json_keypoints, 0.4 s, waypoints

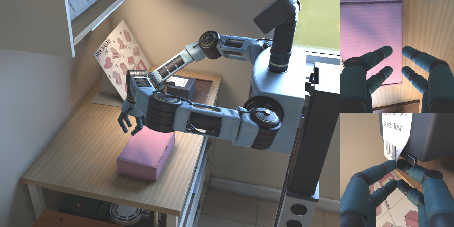R 579 -428 87, 7 -88 -47, -4 47 -88, 0, tips 18 -8 131, 19 6 131, -19 6 131, -19 -7 131. L 540 57 157, 14 -1 -99, 99 -6 14, 13, tips 18 15 131, 19 -15 131, -19 -15 131, -19 15 131. Base. Camera 70 1157 1062, 23 -79 -58, -96 -29 1
{"right": {"points": [571.0, -322.8, 143.5, 579.8, -433.1, 96.2, 579.1, -423.8, 78.5], "thumb": [18.2, -7.8, 130.8], "index": [18.6, 6.1, 131.2], "middle": [-18.6, 5.5, 131.1], "ring": [-18.6, -7.0, 130.9]}, "left": {"points": [522.9, 58.5, 276.2, 556.0, 56.4, 159.7, 523.0, 58.4, 155.0], "thumb": [18.2, 14.8, 131.2], "index": [18.6, -14.9, 131.3], "middle": [-18.6, -15.4, 130.9], "ring": [-18.6, 15.1, 130.8]}, "base": [0.0, 0.0, 0.000]}

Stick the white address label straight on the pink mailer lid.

{"right": {"points": [570.7, -322.7, 150.7, 579.6, -433.1, 103.4, 578.8, -423.8, 85.7], "thumb": [18.2, 13.7, 118.6], "index": [18.6, -25.2, 110.2], "middle": [-18.6, -23.0, 110.7], "ring": [-18.6, 21.5, 111.6]}, "left": {"points": [522.9, 58.4, 276.2, 556.1, 56.3, 159.7, 522.9, 58.3, 155.0], "thumb": [18.2, 15.3, 131.1], "index": [18.6, -15.6, 131.1], "middle": [-18.6, -15.4, 131.2], "ring": [-18.6, 15.3, 130.9]}, "base": [-0.1, 0.0, 0.000]}
